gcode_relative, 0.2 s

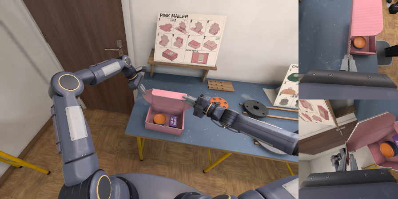R 541 -95 230, 52 84 -13, -27 1 -96, 10. L 601 139 178, -3 -50 -86, -100 5 0, 2. Base. Head 10 48. Camera 50 12 741, 66 12 -74, 17 -98 0

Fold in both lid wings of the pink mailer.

T1 G91 G1 X0.2 Y-6.4 Z11.1 A0.5 B10.3 C-0.2 S35.8
T2 G91 G1 X0.2 Y0.6 Z-0.2 A0.0 B0.0 C0.0 S3.6
